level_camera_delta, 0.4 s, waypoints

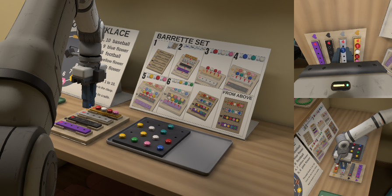R -156 356 996, -1 100 -1, 49 1 87, 16. Camera 419, 2 31 95, 100 -8 0

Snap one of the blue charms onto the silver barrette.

R500503500500500500484
